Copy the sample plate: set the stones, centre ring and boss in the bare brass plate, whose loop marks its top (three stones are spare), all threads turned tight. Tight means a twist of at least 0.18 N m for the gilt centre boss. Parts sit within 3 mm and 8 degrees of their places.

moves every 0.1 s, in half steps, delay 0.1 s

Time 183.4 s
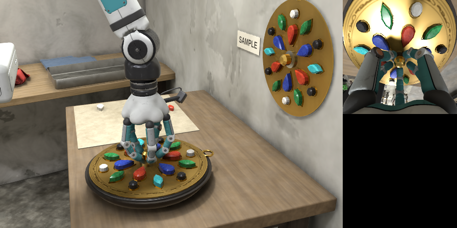C522 R483600432500600500473500404034t500475646i524492647m515520647r485520646l476492646e431450439

R498500498500398500500
R498498500500398500500
R498498500500398500500
R498498500500398500500
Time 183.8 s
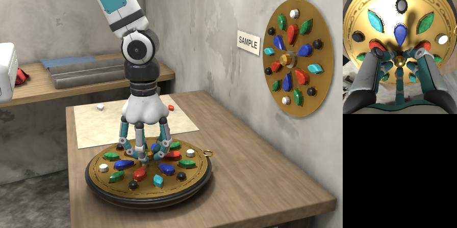C522 R483600432500600500550500413034t500475646i524492647m515520647r485520646l476492646e431450439

R498498498500398500500
R500498498500396500500
R500500500500396500500
R498500500500398500500
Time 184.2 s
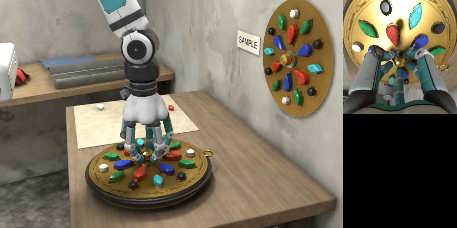C522 R483600432501600500597499475034t500475646i524492647m515520647r485520646l476492646e431450439

R498498500500398500500
R498498500500398500500
R498498500500398500500
R498498498500398500500
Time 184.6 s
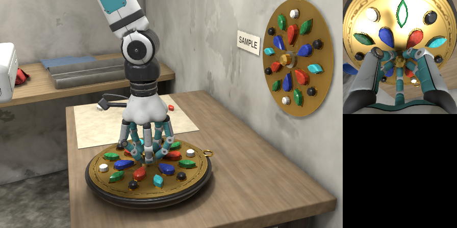C522 R483600432500600500586500551034t500475646i524492647m515520647r485520646l476492646e431450439

R498498498498396500500
R498498500498396500500
R498498500500398500500
R498498500500398500500
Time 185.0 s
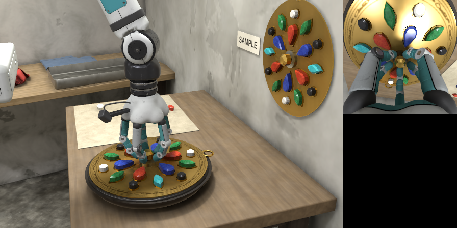C522 R483600432500600500523500597034t500475646i524492647m515520647r485520646l476492646e431450439

R498500500500398500500i499500500m499499500
R498500500500398500500t500504500i496502500m497496500r502497500l503501500
R498498498500398500500t500505500i495502500m497495500r503496500l504502500
R498498498500398500500t500505500i495502500m497495500r503496500l504502500
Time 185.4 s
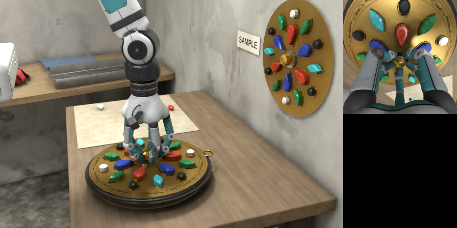C522 R483600432500600500447500585030t500477646i522493647m513519647r486519647l477492646e431450439

R498498500500396500500t500505500i495502500m496495500r503496500l504502500
R500498500500420500500t500505500i495502500m499499499r500500499l505501500
R500498500500464500500t500502499i496501498m497496497r502497498l503501499
R498500500500516498500t500506496i491502494m494490493r506492495l508502495
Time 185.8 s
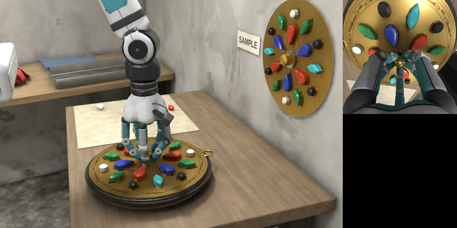C522 R483600432500600500407500536025t500481648i519495648m512517648r487517647l480494647e431450439

R498500500500566498500t500509494i486503491m490485491r510487492l513504492
R498498500502594500500t500510494i485505491m489485491r510487492l514504492
R500496500502602500500r509488493
R500496498500602500500m489487491r508488493l514503493
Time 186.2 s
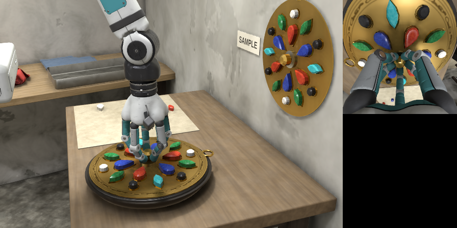C522 R483601432500600500429500571022t500481646i517493646m512515647r489516646l481495646e431450439

R500496498500602500500i486506492
R500496500500604500500
R500496498500604500500
R500496498500602500500
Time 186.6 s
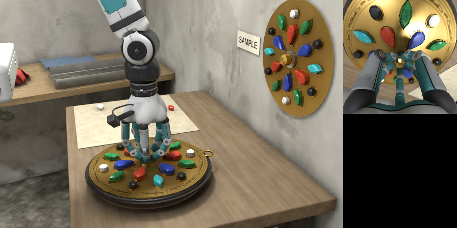C522 R483601432500600500501500600022t500481646i518494646m512515647r489516646l481495646e431450439

R500496498500602500500
R500496498498602500500
R500496498498602500500
R500496498500604500500t500510495i486507492l514502493
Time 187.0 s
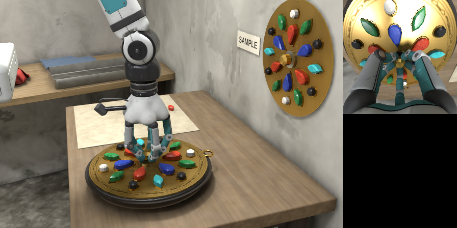C522 R483601432500600500578500562022t500481646i518494646m512515647r489516646l481495646e432450439

R498496498500604498500
R498496498500602498500
R498496498500602500500
R498496498500602500500
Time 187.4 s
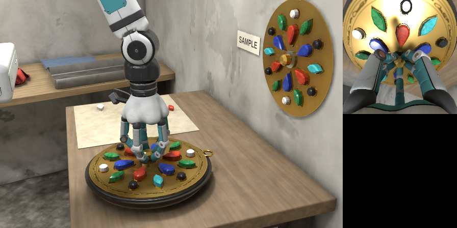C522 R483601432500600500599500487022t500481646i518494646m511515647r489515646l481494646e431450439

R498496498500602500500
R498496498502604500500
R498496498502604500500
R498496498500602500500
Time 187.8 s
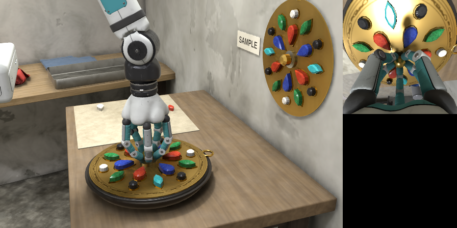C522 R483601432500600500560500420022t500481646i518494646m511515647r489515646l481494646e431450439

R498496498500602500500
R498496498500602500500
R498496500500602500500
R498496500500604500500
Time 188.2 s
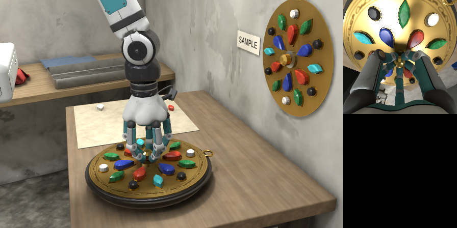C522 R483601432500600500496500400022t500481646i518494646m511515647r489515646l481494646e432450438

R498496500500604500500
R498496500500602500500
R498496500500602500500t500507497i491504495m493491495r506493496l510502495
R498496500500604500500t500502499i498501499m498498499r501498499l502500499
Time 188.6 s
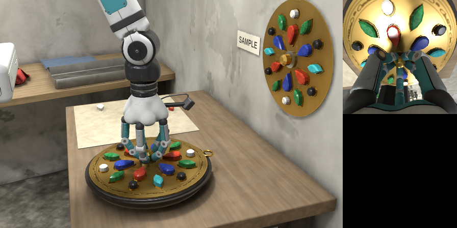C522 R483601432500600500419500441022t500481646i518494646m511515647r488515646l481494646e432450439

R498496500500594500500t500499500i501500500m500501500r499500500l499500500
R498496500500554500500
Rt500499500i501500500m500500499r500500499l500499500
Rm500500499r500501499l499499499
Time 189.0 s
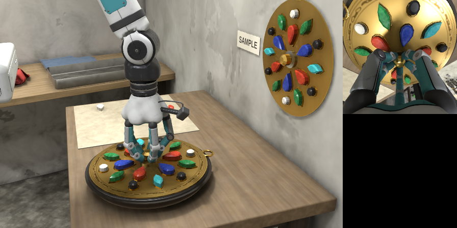C522 R483600432500600500400500490026t500479647i519493647m512517647r487517647l479494647e431450439

Rt500496499i503499499m502503499r498503499l497498499
Ri503499500m503503500
Rt500498500i503499500r498502500l498499500
R498500498500478500500t500499501i502499500m502502500r499502501l499500501
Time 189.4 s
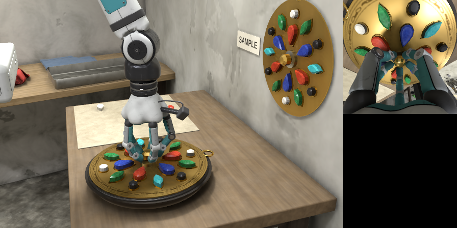C522 R483600432500600500400500491032t500475646i522493646m514519647r486519646l477492646e431450439

R500500498500436498500i502500500
R500500500500406498500m500501500
R498500500500398500500
R498498500500398500500
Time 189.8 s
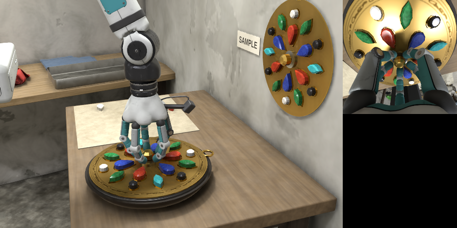C522 R483601432500600500419500442034t500475647i524492647m515521647r485520647l476492647e431450439

R498498500500398500500
R498498500500398500500
R498498498500398500500
R498498498500396500500
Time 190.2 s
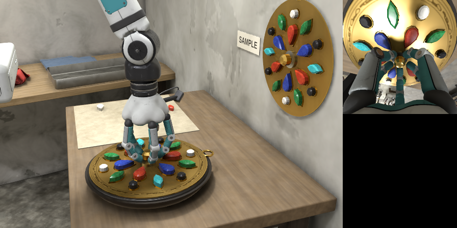C522 R483601432500600500484500401035t500475647i524492647m515521647r485520647l476492647e432450439

R498500500500396500500
R498500500500398500500
R498498500500398500500
R498498498500398500500
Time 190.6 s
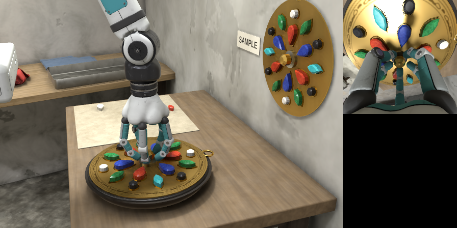C522 R483601432500600500559500420035t500475647i524492647m515521647r485520647l476492647e432450439

R498498498500398500500
R498498500500398500500
R500498500500398500500
R500498500500398500500
